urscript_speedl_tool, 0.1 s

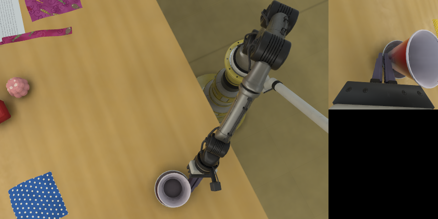R 87 1090 -54, -28 80 -53, -95 -33 0, 4. Camera 1125, 0 98 19, 100 0 0

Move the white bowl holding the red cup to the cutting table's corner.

speedl(in_tool([0.000, 0.000, 0.000, 0.00, 0.00, 0.00]), a=5)
rq_move(195)
